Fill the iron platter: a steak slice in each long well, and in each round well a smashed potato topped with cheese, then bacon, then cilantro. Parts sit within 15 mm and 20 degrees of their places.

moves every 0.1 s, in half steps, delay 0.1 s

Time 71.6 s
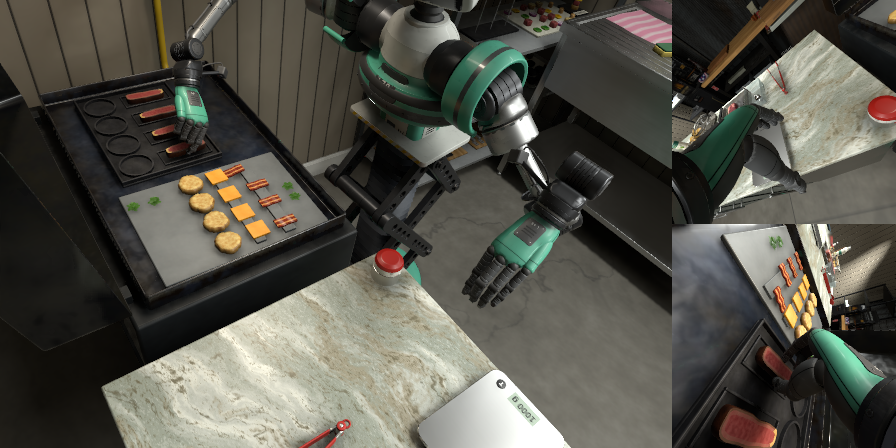C546 R435704496466591476560501420015t514526624i515569625m507544567r490542559l478540554e467635597 L593662379500600499576500565096t515512623i521394624m504394625r487393622l472396602e645677438

Rt500498500i500502500
Rt500498500i500502500
Rt500494500i500505500m500500501r500500501l500500501
R500500500t500494500i500504500m500500504r500499503l501499502
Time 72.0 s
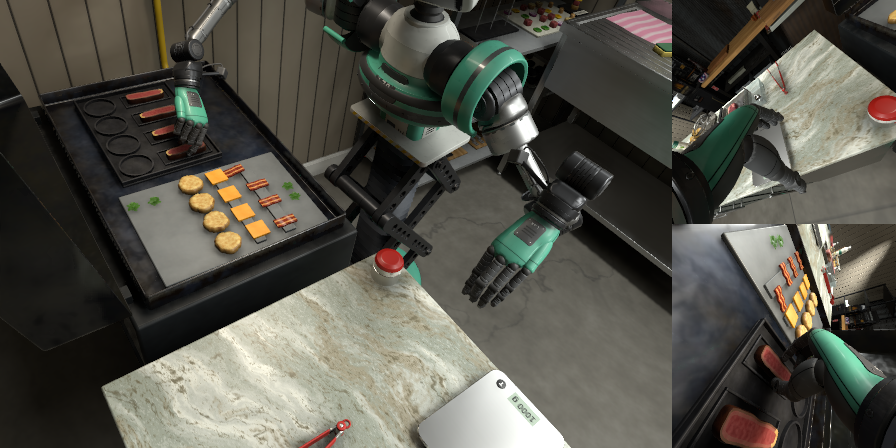C546 R435704496466591476560501420019t515524624i515572625m507544567r490542559l478540554e467635597 L593662379500600499576500565096t515512623i521394624m504394625r487393622l472396602e645677438

Rt500495500m500500506r500498503l501498503
R500498500500502500500r500498503l501499503
R501484498499506497500t500493500i500506500m499500503r500500502l500500502
R502468497501514494500t500488500i500511500r500500502l500500502
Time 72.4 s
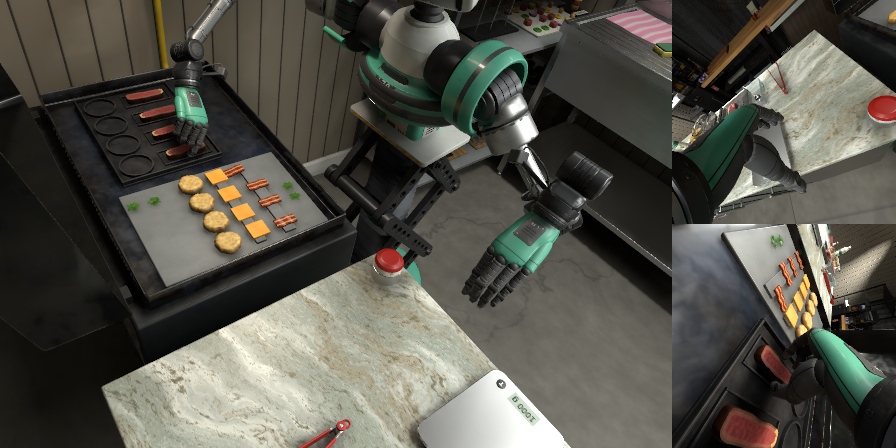C546 R435704496466591476559501419026t515519624i515575625m507544573r490539563l479539557e467635598 L593662379500600499576500565096t515512623i521394624m504394625r487393622l472396602e645677438

R503462486501522489500t500487500i500513500m500500501r500500502
R506466473502528485500m500500501r500500502l500500502
R509478464502532485500e487482474
R509484459503532486500
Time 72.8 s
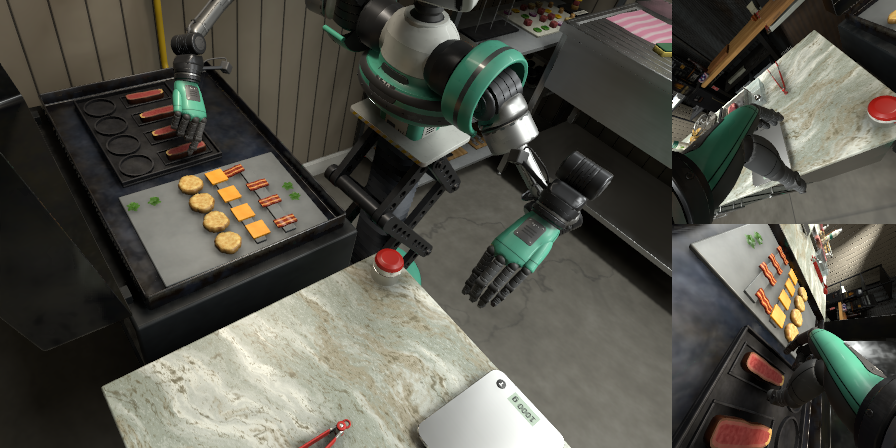C546 R436697492470594482545498411046t515505624i515589626m506544574r490540565l479539559e466632596 L593662379500600499576500565096t515512623i521394624m504394625r487393622l472396602e645677438

R509492459503534486500
R509496459503534483500
R510498458503534483500
R510498458503532483500
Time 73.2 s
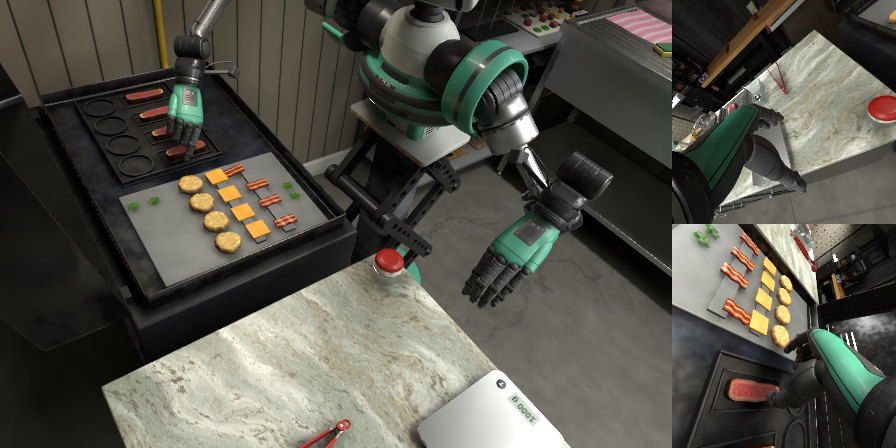C546 R438696484477597491523496403048t515504624i515589626m506544574r490540566l479539560e463629588 L593662379500600499576500565096t515512623i521394624m504394625r487393622l472396602e645677438

R509498459502532485500
R509498459502534485500
R509498459502534485500
R510500458503534483500e491484456
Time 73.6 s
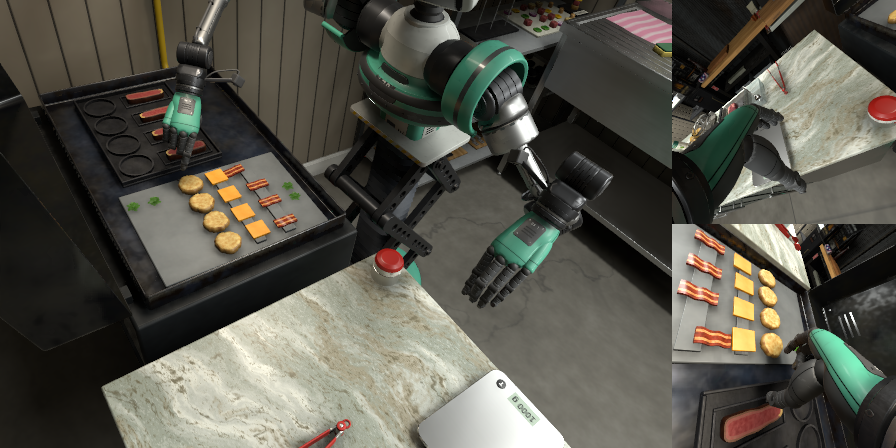C546 R440696476486599497500497400048t515504624i515589626m506544574r490540566l479539560e460627580 L593662379500600499576500565096t515512623i521394624m504394625r487393622l472396602e645677438

R509500459503534483500e492486454
R510502458503532486500e494484450
R510506458501524489500
R512506459501514494500
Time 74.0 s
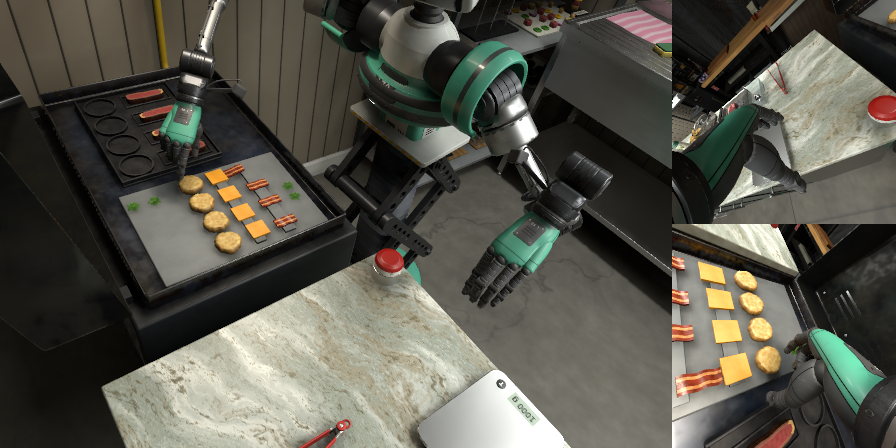C546 R443696468496600501478500403048t515504624i515589626m506544574r490540566l479539560e459624570 L593662379500600499576500565096t515512623i521394624m504394625r487393622l472396602e645677438

R508508474500508496500
hold
hold
hold
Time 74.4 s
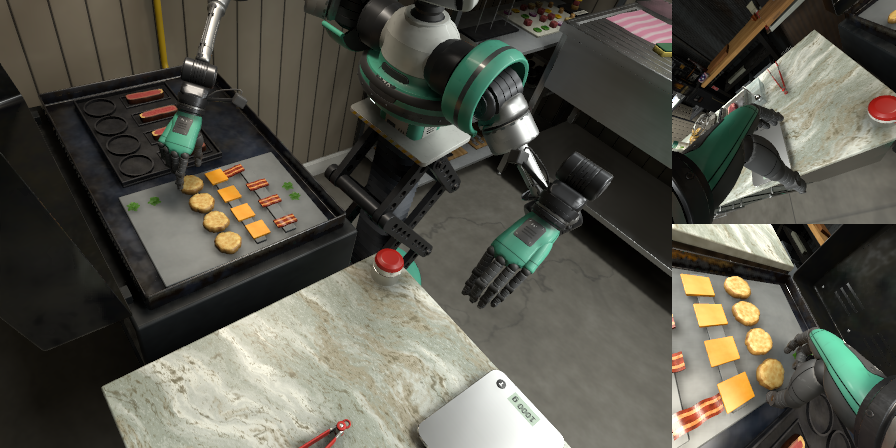C546 R444697463499600501473501404048t515504624i515589626m506544574r490540566l479539560e459625567 L593662379500600500576500565096t515512623i521394624m504394625r487393622l472396602e645677438

hold
R500500500
hold
hold
R501512498
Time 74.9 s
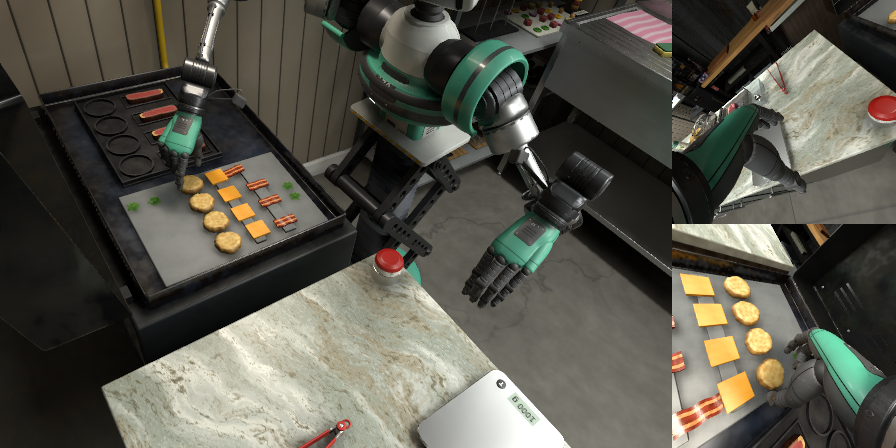C546 R444697463499600501473501404048t515504624i515589626m506544574r490540566l479539560e459625567 L593662379500600499576500565096t515512623i521394624m504394625r487393622l472396602e645677438

R504524498
R503532499
R500530500t500503500i500498500
R500522500t500505500i500496500
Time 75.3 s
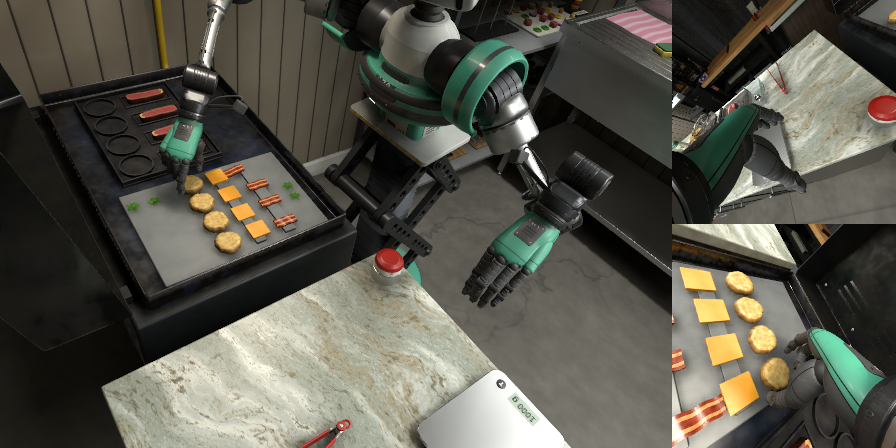C546 R444703463499600501473501404047t515505624i515589626m506544574r490540566l479539560e459627565 L593662379500600499576500565096t515512623i521394624m504394625r487393622l472396602e645677438

R500512500t500505500i500496500
Rt500504500i500496500
Rt500504500i500496500
Rt500504500i500496500
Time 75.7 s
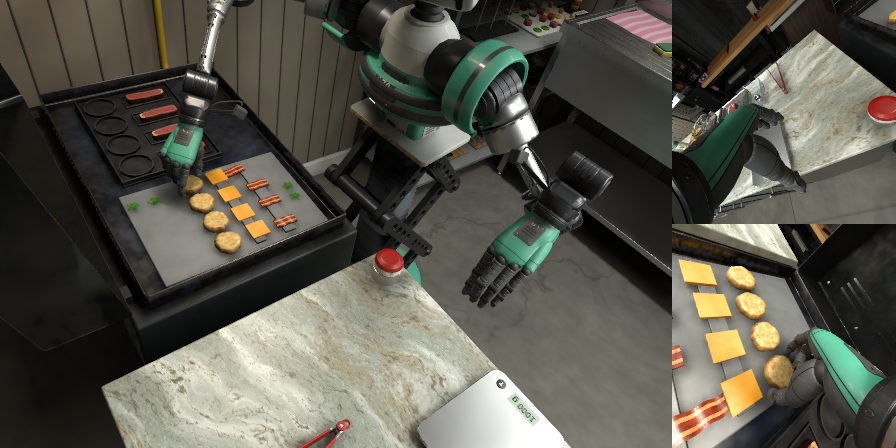C546 R444704463499600501473501404038t515510624i515584626m506544574r490540566l479539560e459628565 L593662379500600499576500565096t515512623i521394624m504394625r487393622l472396602e645677438

Rt500504500i500495500
Rt500499500i500499500
Rt501503500i501496500m500500499l500500499
Rt501505500i501495500m500500497r500500497l501500498
R499486502t500507500i500494500l501500497
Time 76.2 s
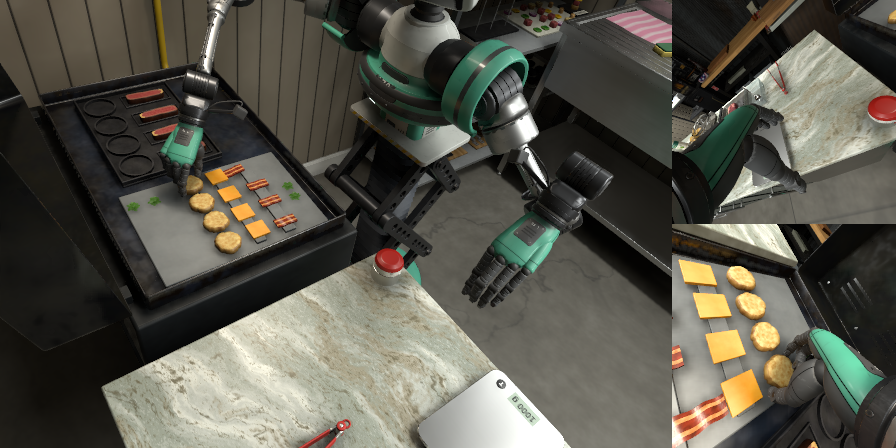C546 R444704463499600501473501404036t515512624i515581626m506544573r490540565l479539559e458628565 L593662379500600499576500565096t515512623i521394624m504394625r487393622l472396602e645677438

R494462506m500500497r500500497
R475450523498502499500m500500497r500500497l500500497
R447456548497506501500i501494499m500500497l500501498e505486544
R426474568500510500500m500500497r500501498l500501498
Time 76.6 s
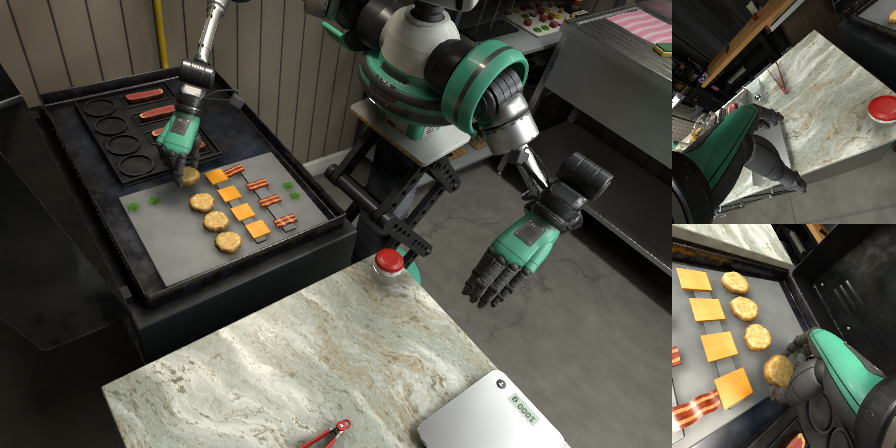C546 R439697467499600501471500404035t515512625i515581626m506544569r490540561l479539555e459626571 L593662379500600500576500565096t515512623i521394624m504394625r487393622l472396602e645677438

R417488577500512500500
R418500580500512500500
R416500579500512500500t501506499m500500499r499501499l500501499
R416498579502512501500
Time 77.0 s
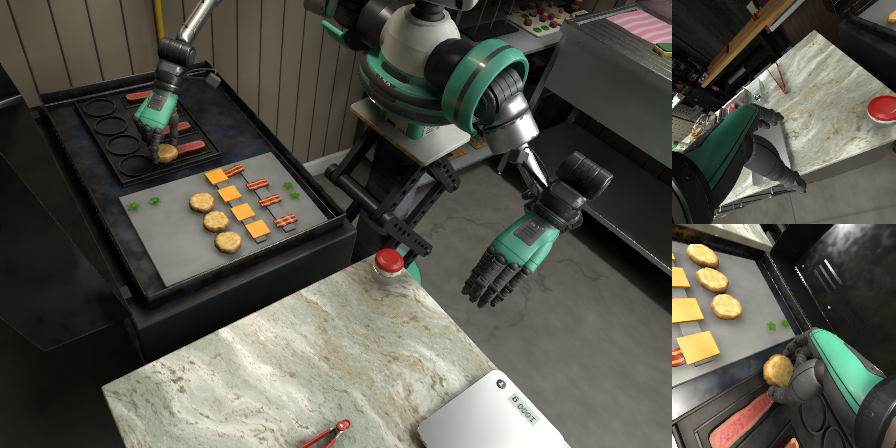C546 R423695483499600500463500407035t515512625i515581625m506544567r490541560l479540554e461627582 L593662379500600500576500565096t515512623i521394624m504394625r487393622l472396602e645677438

R416498579502514501500e509502533
R416500579500512500500
R415498576500512500500
R414498578500512500500
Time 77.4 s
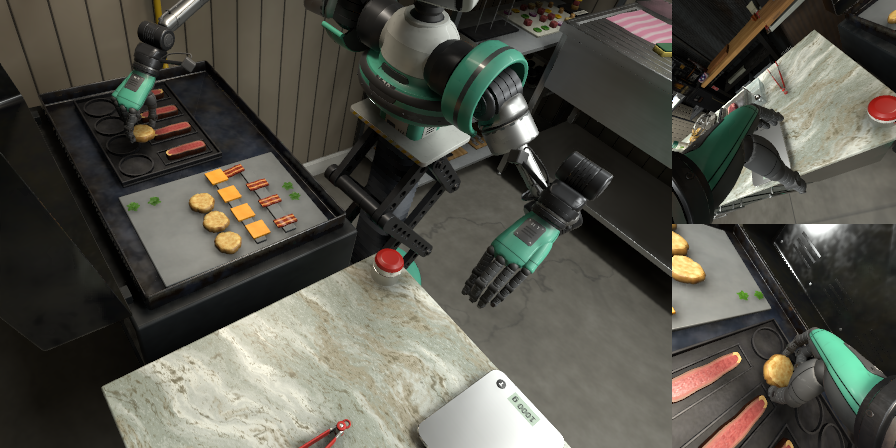C546 R406695499499600501456500410035t515512624i515581625m506544566r490541559l478541554e463629588 L593662379500600499576500565096t515512623i521394624m504394625r487393622l472396602e645677438

R416498579500512500500
R418500580500512500500
R417500577499512502500e499504497
R417500577501512503500
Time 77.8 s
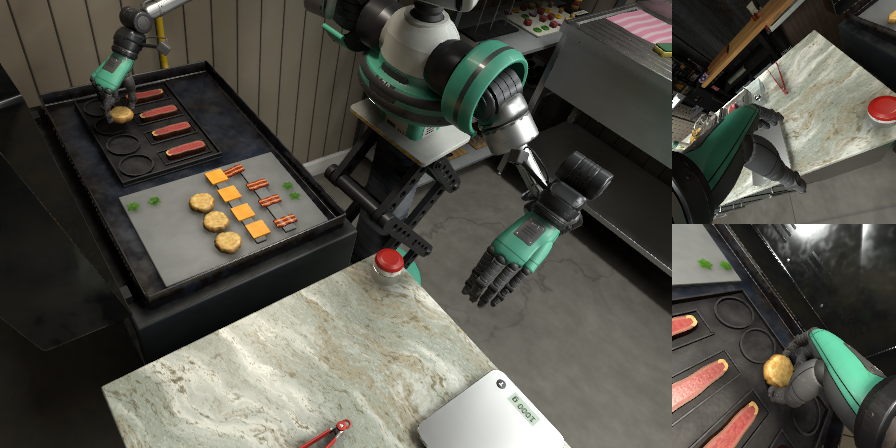C546 R389696515500600500448500414035t515512624i515581625m506544566r490541559l478541554e463631589 L593662379500600499576500565096t515512623i521394624m504394625r487393622l472396602e645677438

R414500578502510501500
R426510568500508500500
R443524551
R465526533
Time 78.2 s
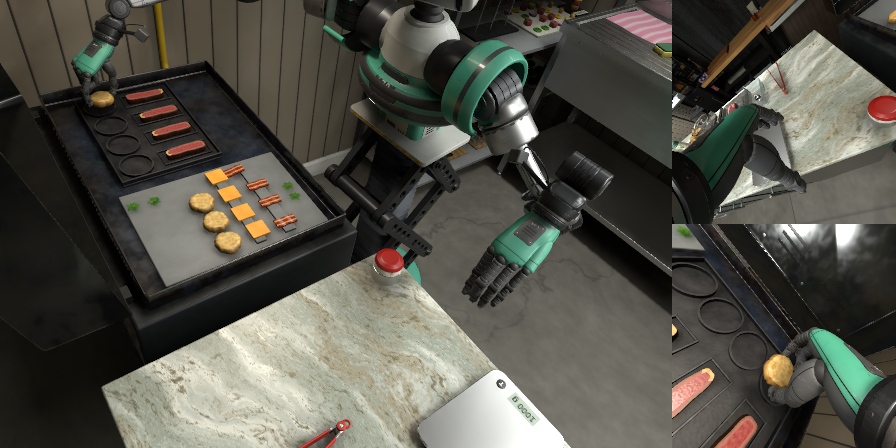C546 R375698528500600500444500417035t515512624i515581625m506544566r490541559l478541554e461635583 L593662379500600499576500565096t515512623i521394624m504394625r487393622l472396602e645677438

R485516514
hold
hold
hold
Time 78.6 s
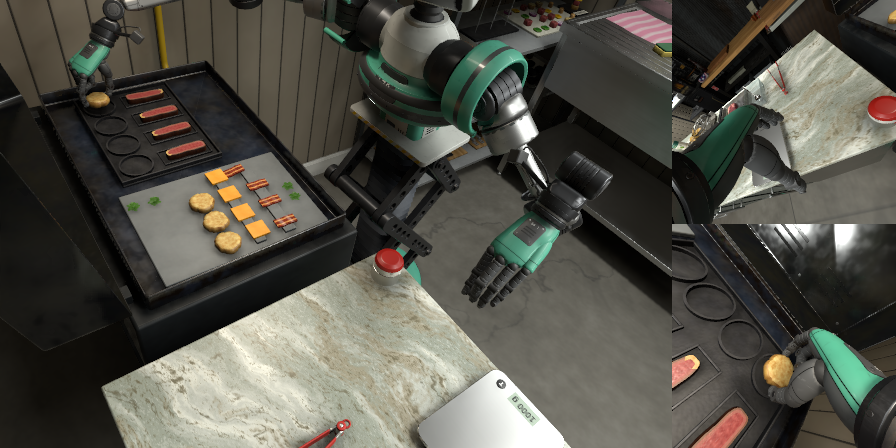C546 R373700530499600500444500417035t515512624i515581625m506544566r490541559l478541554e461636581 L593662379500600499576500565096t515512623i521394624m504394625r487393622l472396602e645677438

hold
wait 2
R499514502
R499528502501500498500t501505500i500496500
R499528502t500502500i500499500
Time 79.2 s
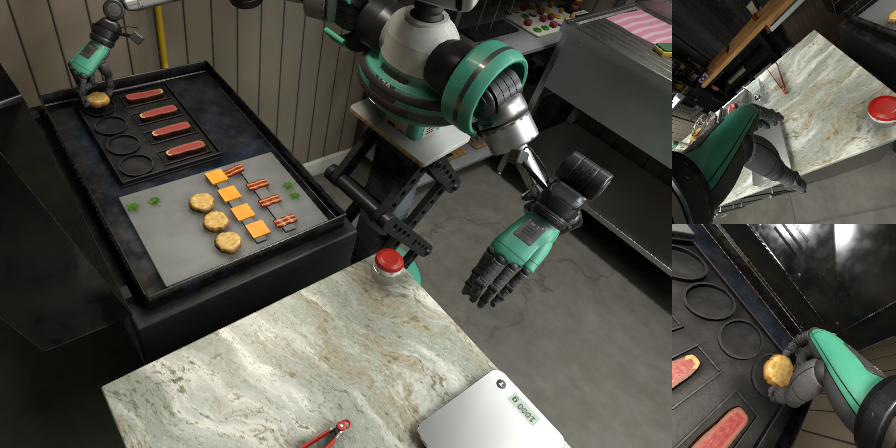C546 R373701530499600501444500417035t515512624i515581625m506544566r490541559l478541554e460637580 L593662379500600499576500565096t515512623i521394624m504394625r487393622l472396602e645677438

R498512499t500499500i500501500
R498502499t500499500i500501500
Rt500498500i500502500
Rt500498500i500503500
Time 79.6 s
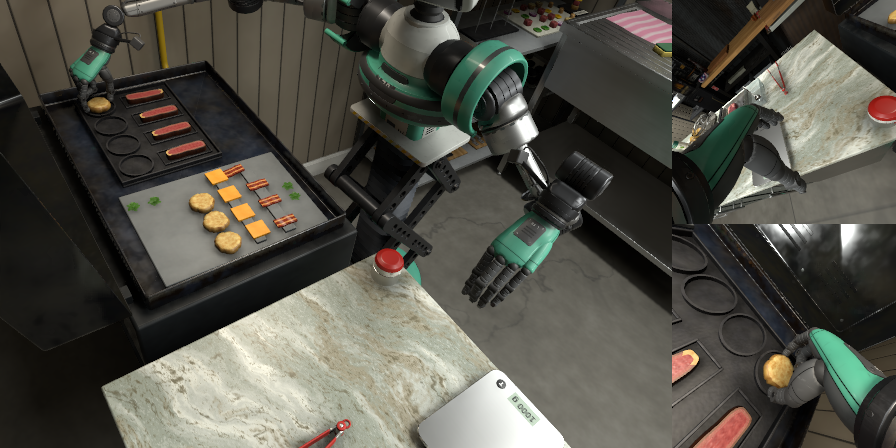C546 R372704530500600501444501417037t515511624i515582625m506544566r490541559l478541554e460638579 L593662379500600499576500565096t515512623i521394624m504394625r487393622l472396602e645677438

Rt500494500i500506500m500500501r500500501l500500501
Rt500493500m500500504r500500502l500500502
Rm500500506r500500503l500500503
R504488498t500498500i500502500m500500505r500501503l500500502
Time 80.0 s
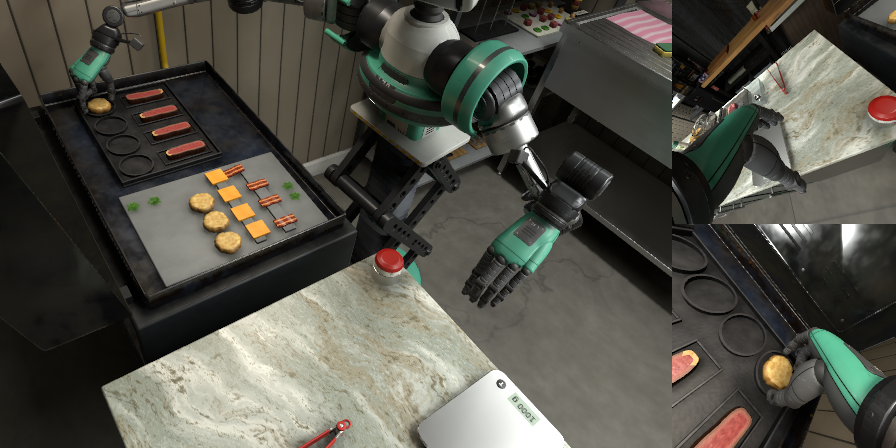C546 R372704530500600501444501417046t515505624i515588625m506544569r490541561l478541555e460638579 L593662379500600499576500565096t515512623i521394624m504394625r487393622l472396602e645677438

R509468492m500500504r500500502l500500502
R527456474500498500500r500500502
R553464447500496500500e510466535
R576480428500494500500r500500502l501500501e510472535
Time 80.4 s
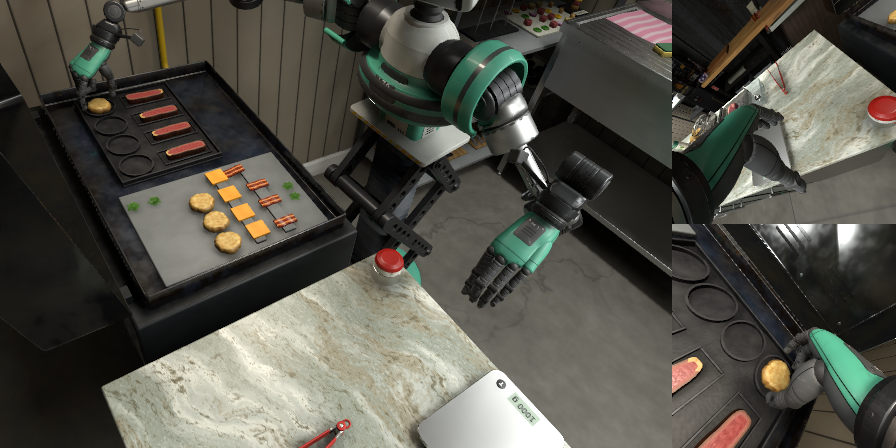C546 R376698527500600501444501417048t515504624i515589625m506544574r490541564l478541557e461634584 L593662379500600499576500565096t515512623i521394624m504394625r487393622l472396602e645677438

R583492419500492500500e510478527
R584498417500492500500r500499501l500499501e503484511
R583498416500492500500r500499501l500499501
R584500417500492500500
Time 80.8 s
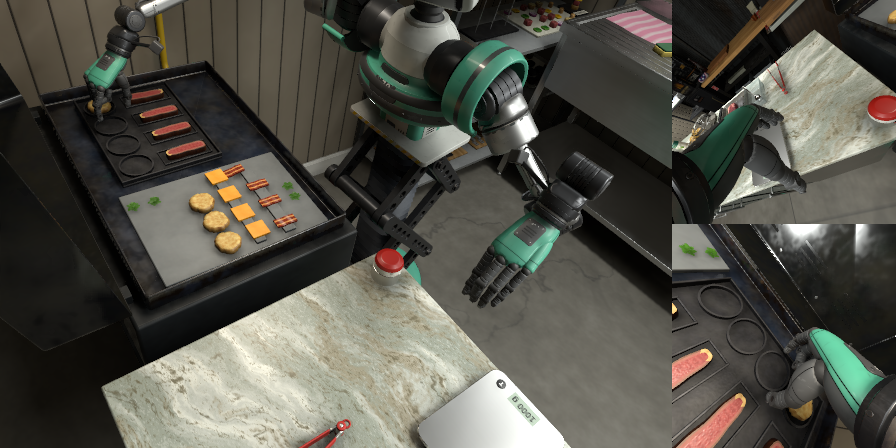C546 R392697510499600501448500414048t515504624i515589625m506544574r490541566l478540559e462630587 L593662379500600499576500565096t515512623i521394624m504394625r487393622l472396602e645677438

R583500419500492500500
R583498419498492499500l501499501
R583500419499492497500e493484473
R584500417501492498500e492480466
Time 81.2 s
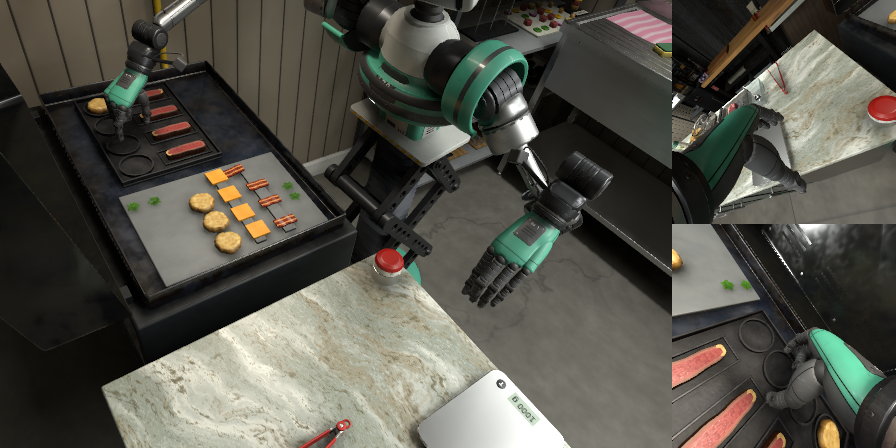C546 R409697494499600501453500412048t515504624i515589625m506544574r490540566l479539560e461628584 L593662379500600499576500565096t515512623i521394624m504394625r487393622l472396602e645677438

R583500416500490500500e490484457
R584500417500490500500e491490456
R583500419500492500500e492486449
R583498419500492500500e493484443
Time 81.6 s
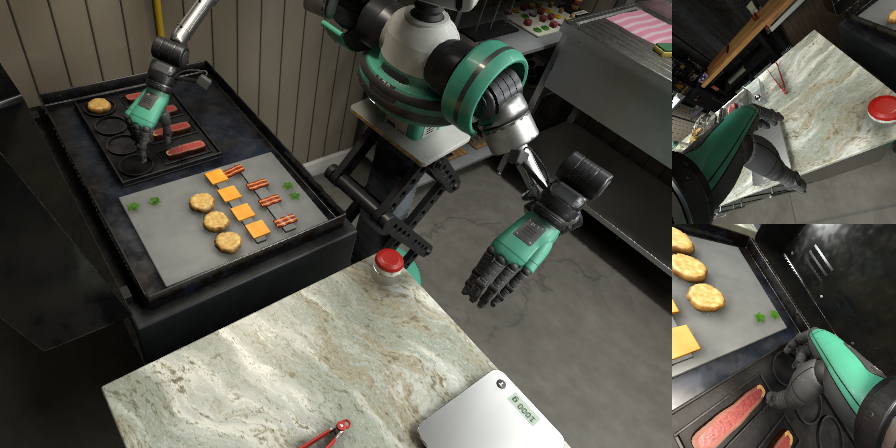C546 R425697477499600501459501409048t515504624i515589625m506544574r490540566l479539560e460625575 L593662379500600499576500565096t515512623i521394624m504394625r487393622l472396602e645677438

R583498419498492499500
R583502419500492500500
R583500419500494500500
R576502424e503492430
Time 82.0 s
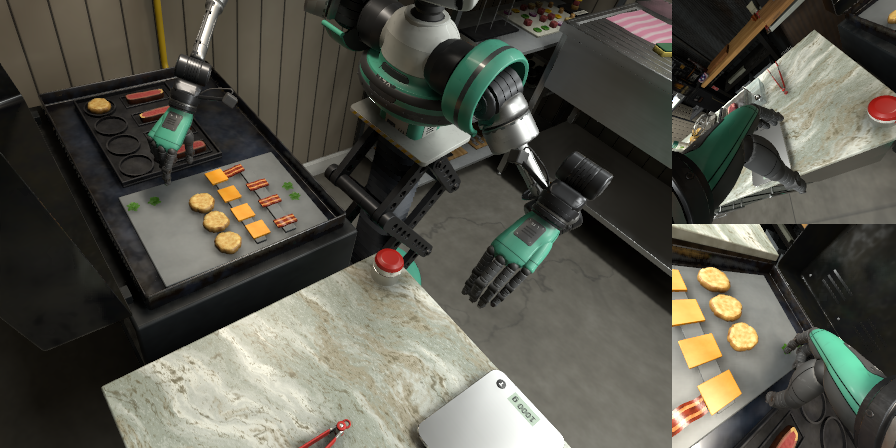C546 R442697461499600501464501407048t515504624i515589625m506544574r490540566l479539560e459623562 L593662379500600499576500565096t515512623i521394624m504394625r487393622l472396602e645677438

R563508437e505494438
R544510456
R522504478
hold
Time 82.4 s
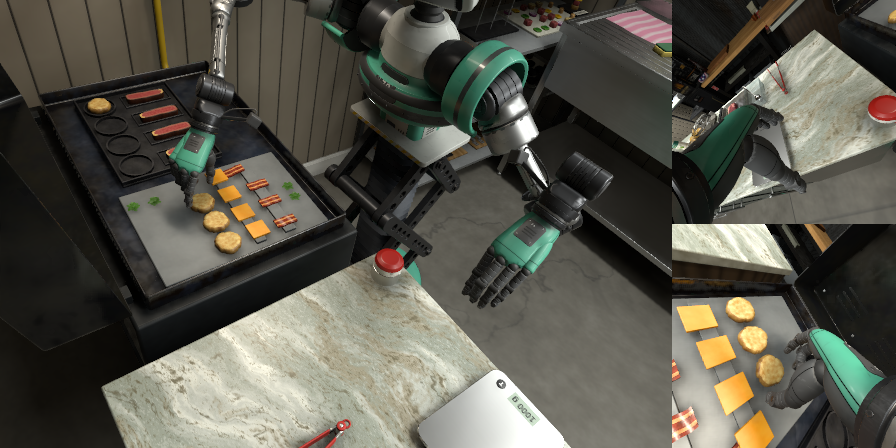C546 R453698449499600501464501407048t515504624i515589625m506544574r490540566l479539560e460623552 L593662379500600499576500565096t515512623i521394624m504394625r487393622l472396602e645677438

R499500502
hold
hold
hold
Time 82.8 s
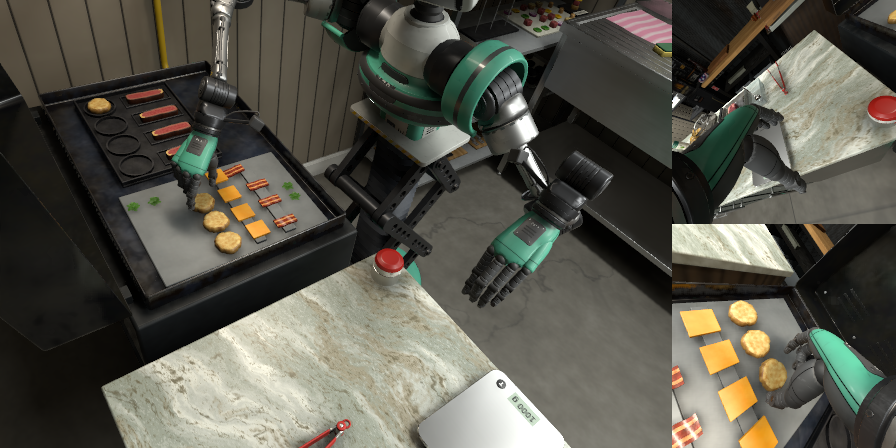C546 R453698449499600501464500407048t515504624i515589625m506544574r490540566l479539560e460623552 L593662379500600499576500565096t515512623i521394624m504394625r487393622l472396602e645677438

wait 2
R500510500
R500520500
R500528500500498500500
R497524501t500503500i500497500
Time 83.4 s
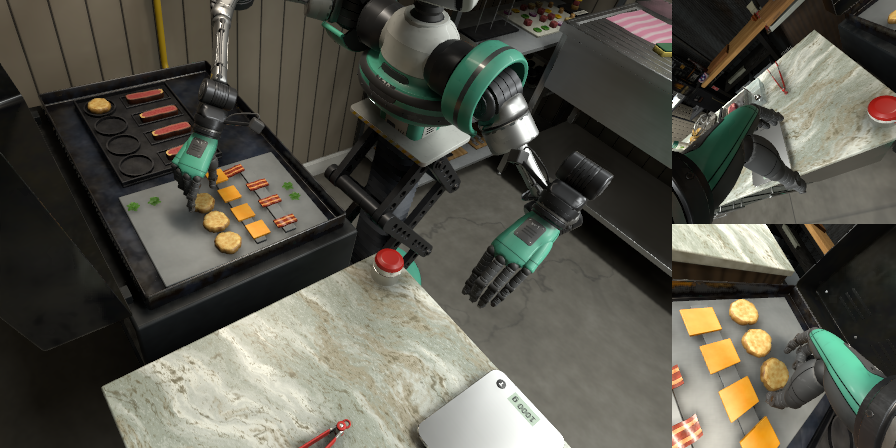C546 R453701449499600501464500407048t515504624i515589625m506544574r490540566l479539560e460625551 L593662379500600499576500565096t515512623i521394624m504394625r487393622l472396602e645677438

R499518502t500505500i500494500
R500510500t500505500
Rt500505500i500495500
Rt500504500i500495500
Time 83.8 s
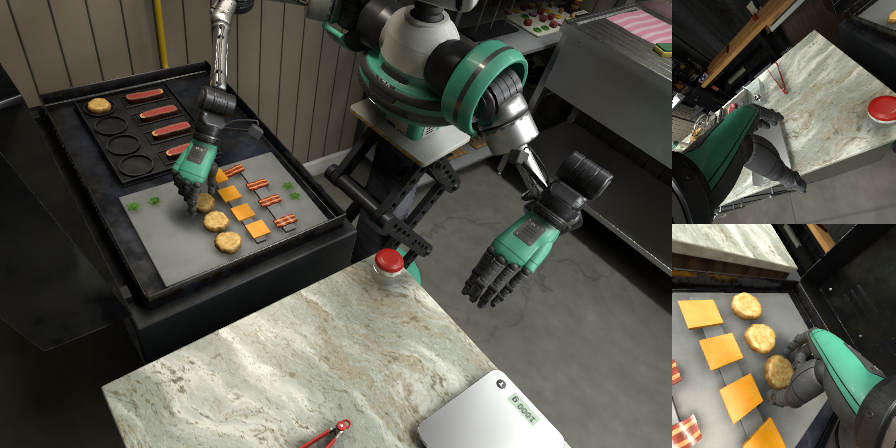C546 R453704449499600501465500406040t515508624i515584625m506544574r490540566l479539560e460626551 L593662379500600499576500565096t515512623i521394624m504394625r487393622l472396602e645677438

Rt500504500i500495500
Rt500504500i500495500
Rt500502500i500497500l500500499
Rt500505500i500495500m500500497r500500497l500500498
Rl501500497
R498486503t501507500i501494500m500500497r500500497
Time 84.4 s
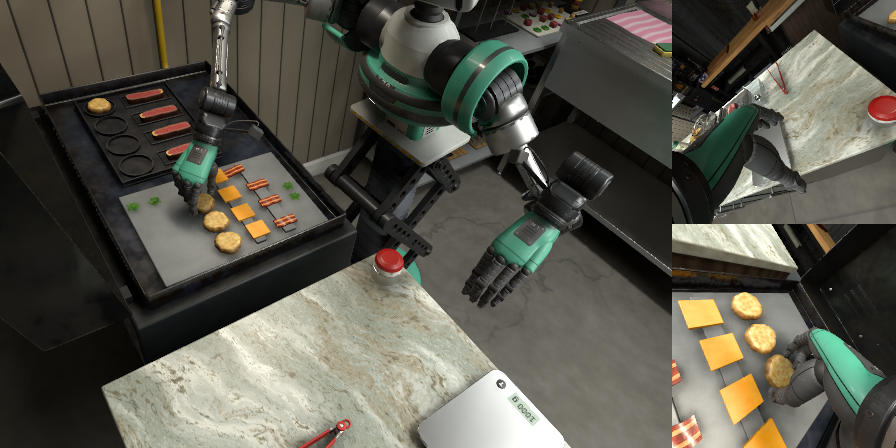C546 R453704449499600501465500406036t515511624i515579625m506544572r490540565l479539558e460626551 L593662379500600499576500565096t515512623i521394624m504394625r487393622l472396602e645677438

R494464506m500500497r500500497l501500497
R477450519500502500500m500500497r500500497e499474530
R452456544500506500500i500493499m500500497l500501498e497480549
R430472566500508500500e497490563
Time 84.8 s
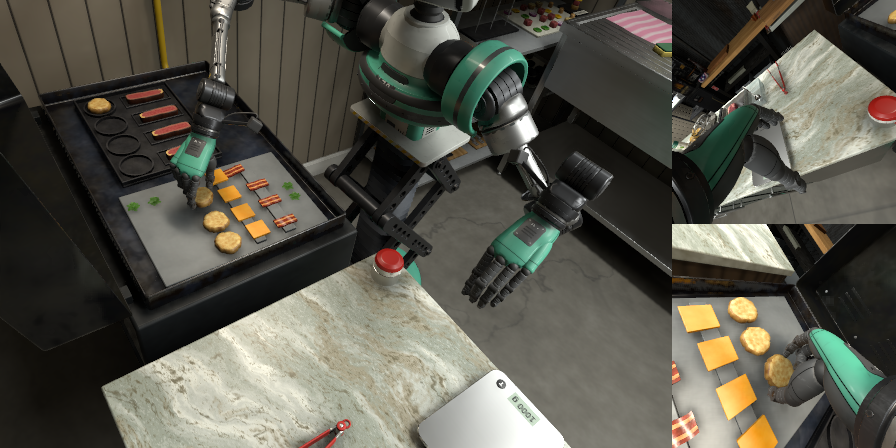C546 R450698451499600501464500407035t515512625i515579626m506544569r490540561l479539555e459623556 L593662379500600500576500565096t515512623i521394624m504394625r487393622l472396602e645677437

R421486574500508500500t500506499m500500498r500501499l500501499e498498568
R420496576500508500500
R420502576500510500500
R419500573500510500500i501494500r500501499
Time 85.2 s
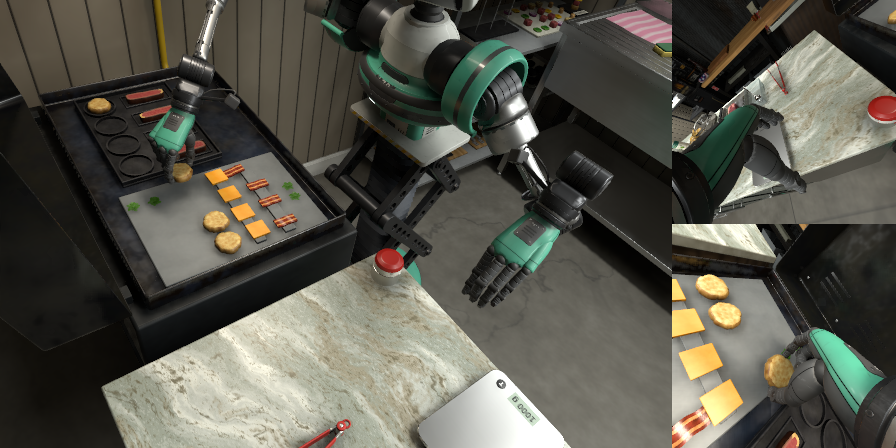C546 R435695466499600500459500409035t515511624i515579625m506544566r490541560l479540554e459624570 L593662379500600499576500565096t515512623i521394624m504394625r487393622l472396602e645677438

R418500575501510498500
R418500575501508498500e506510542
R418498575500508500500e508506542
R418498575500508500500e508504534
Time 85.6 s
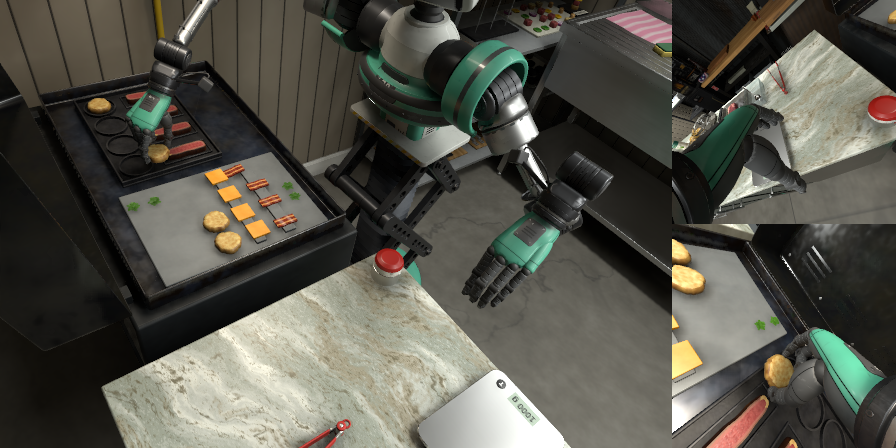C546 R419695481500600501453501412035t515512624i515579626m506544566r490541559l479540554e460626579 L593662379500600499576500565096t515512623i521394624m504394625r487393622l472396602e645677438

R420498576500510500500
R421500574502510501500
R421500574502510501500
R418500575500508500500
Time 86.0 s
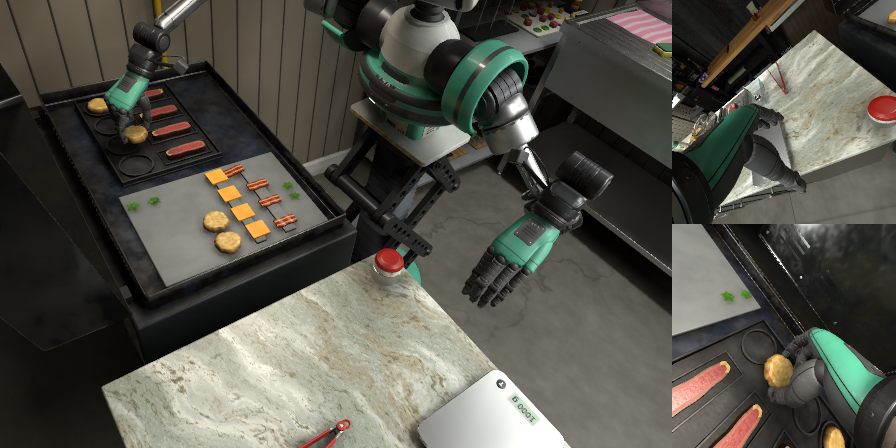C546 R403695496500600501447501415035t515512624i515579626m506544566r490541559l479540554e461628584 L593662379500600499576500565096t515512623i521394624m504394625r487393622l472396602e645677438

R418502575500508500500
R430514566
R450528547
R471530527e497508489
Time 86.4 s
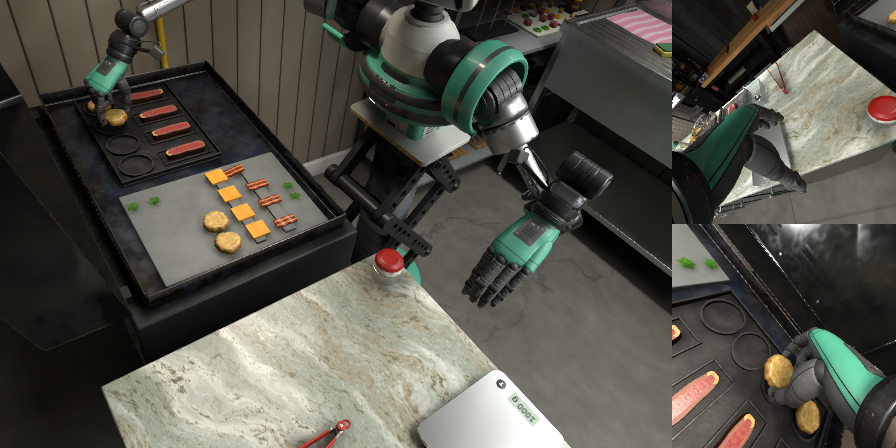C546 R388697510500600501444501417035t515512624i515579626m506544566r490541559l479540554e461632584 L593662379500600499576500565096t515512623i521394624m504394625r487393622l472396602e645677438

hold
hold
hold
hold
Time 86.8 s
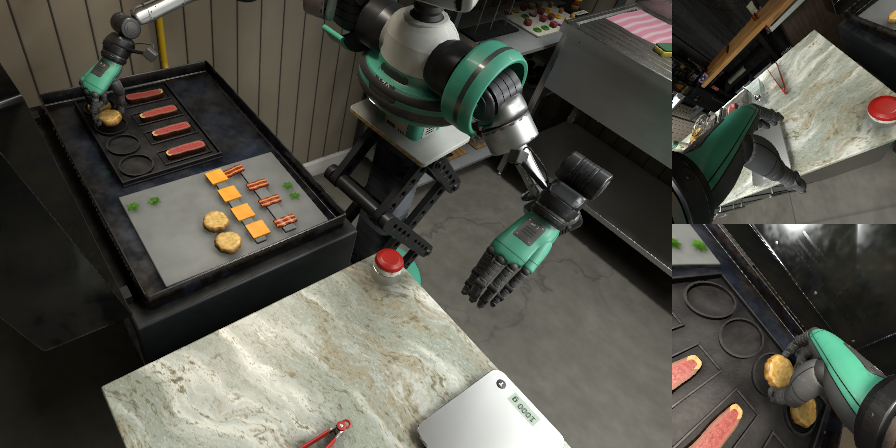C546 R385700513500600501444501417035t515512624i515579626m506544566r490541559l479540554e461632583 L593662379500600499576500565096t515512623i521394624m504394625r487393622l472396602e645677437

R500500500
hold
R500500500
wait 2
R500512500
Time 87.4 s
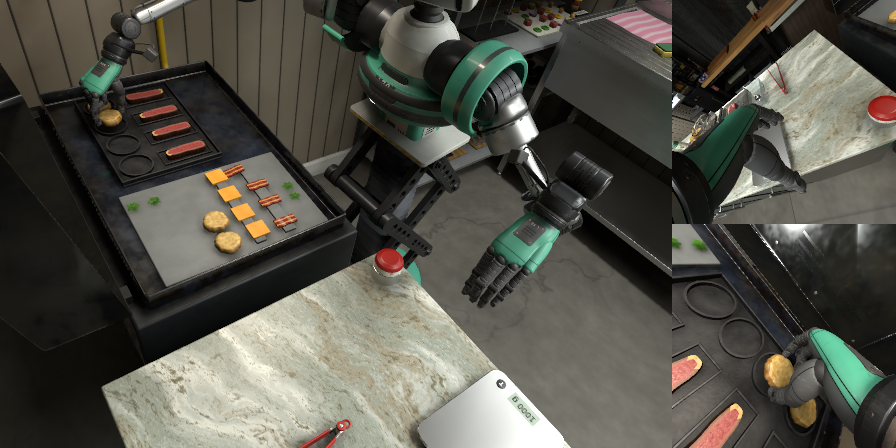C546 R385700513500600501444501417035t515512624i515579626m506544566r490541559l479540554e461632583 L593662379500600499576500565096t515512623i521394624m504394625r487393622l472396602e645677438

R498526499t500505500i500495499
R499524497t500502500i500498500
R499510497t500499500i500501500
Rt500499500i500502500
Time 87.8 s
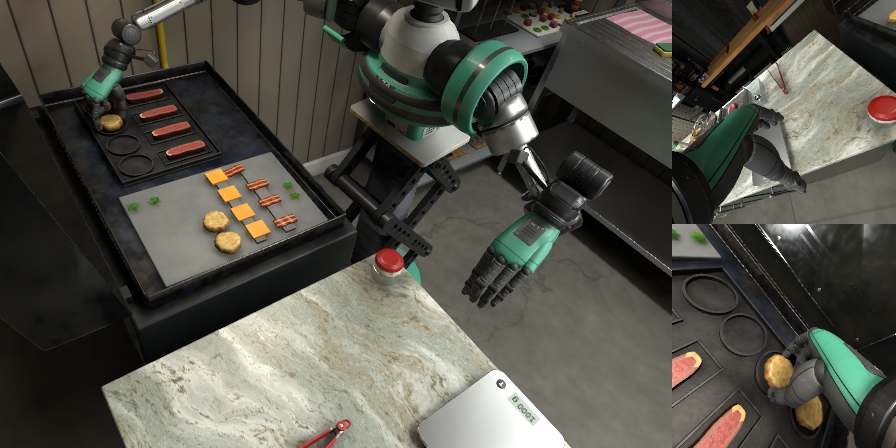C546 R385704512500600501444501417036t515510624i515578626m506544566r490541559l479540554e461634582 L593662379500600499576500565096t515512623i521394624m504394625r487393622l472396602e645677438

Rt500499500i500503500
Rt500498500i500504500
Rt500495500i500509500m500500501r500500501l500500501
Ri500512500m500500504r500500502l500500502
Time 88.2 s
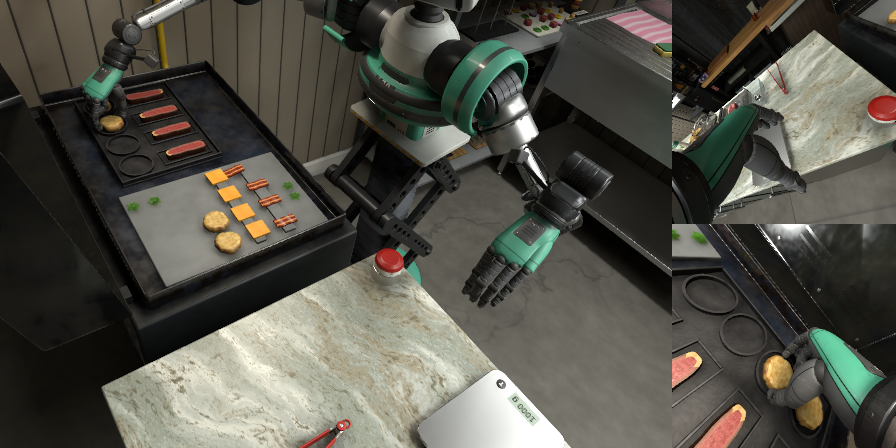C546 R385704513500600501444501417039t515507624i515579625m506544566r490541559l479540554e461634582 L593662379500600499576500565096t515512623i521394624m504394625r487393622l472396602e645677438

Rt500498500i500514500m500500506r500500503
R502492497t500501500m500500505r499500503l500500502
R506472490t500499500i500516499m500500503
R519458474t500499500i500512498m500500502r500500502l500500502
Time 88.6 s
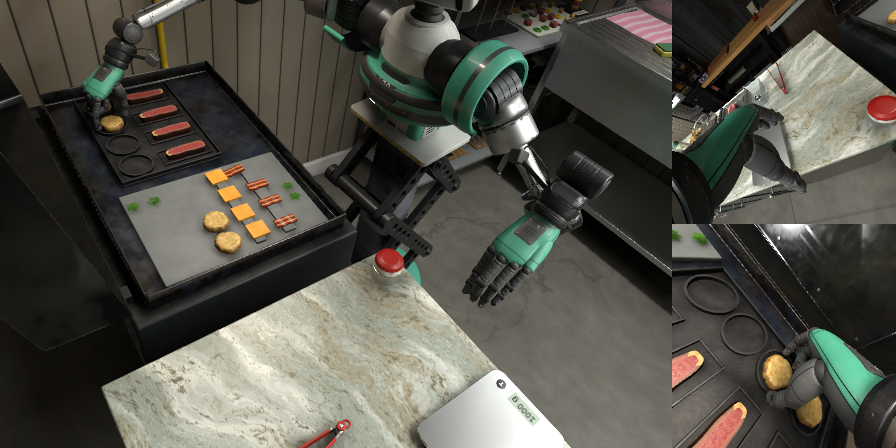C546 R386702512500600501444501417048t515505624i515592626m506543573r490541563l478540557e461633583 L593662379500600499576500565096t515512623i521394624m504394625r487393622l472396602e645677438

R545462454499496502500i500499499r500500502
R569476436500492500500i500494500m500500501
R579490426500488500500i500495501r500499501l500500501e498482492
R580496421500488500500r500499501
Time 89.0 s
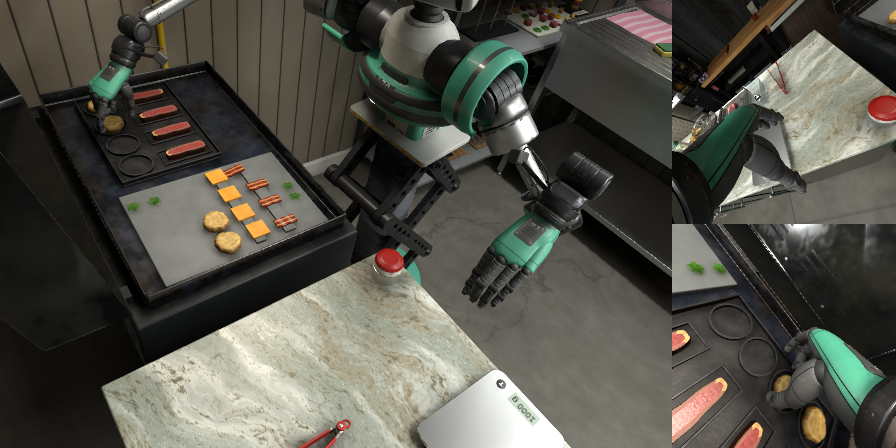C546 R397697500499600501448501415048t515504624i515590625m506543574r490541565l478540558e461629583 L593662379500600499576500565096t515512623i521394624m504394625r487393622l472396602e645677437

R580500421500490500500
R582500420498490499500r500500501l501499501
R581498422498488499500e492486466
R581498422500488500500
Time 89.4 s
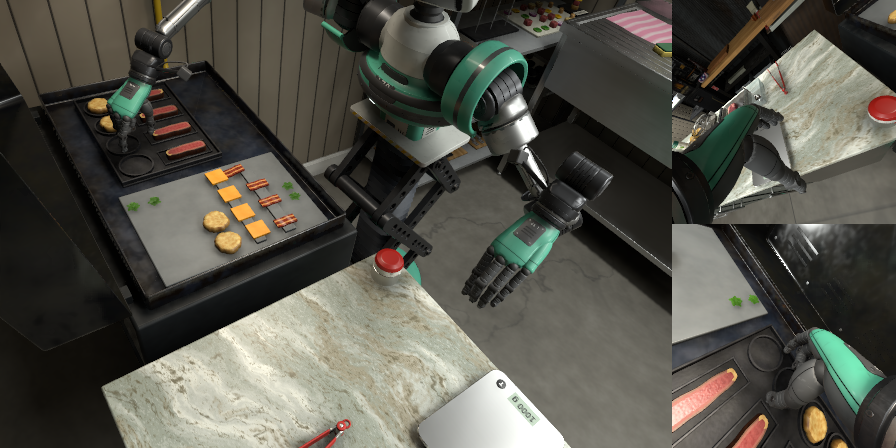C546 R413697485499600500454500411048t515504624i515590625m506543574r490540566l479539559e460627579 L593662379500600499576500565096t515512623i521394624m504394625r487393622l472396602e645677437

R581498422500488500500
R581500422500490500500
R580502421500490500500e495488444
R580500421500490500500e497488441
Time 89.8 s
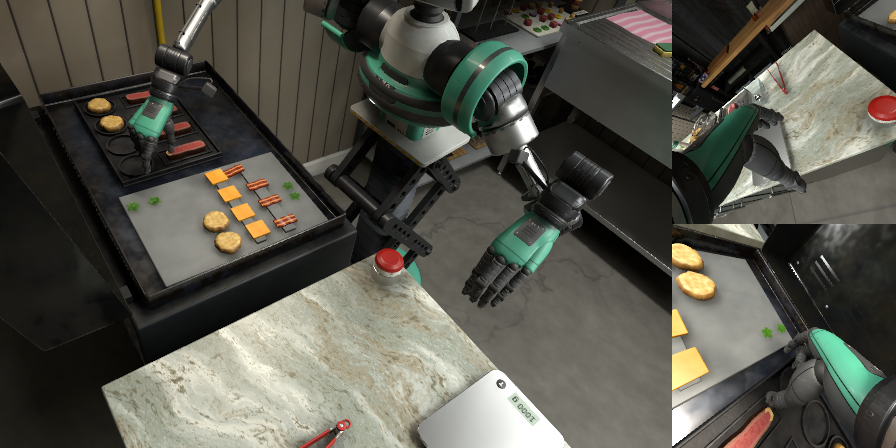C546 R429697469499600501461500408048t515504624i515590625m506543574r490540566l479539560e459624569 L593662379500600499576500565096t515512623i521394624m504394625r487393622l472396602e645677437

R581498422500488500500e500488440
R581500422500488500500e502494436
R580500421498488499500e505494431
R580500421498490499500e508496429
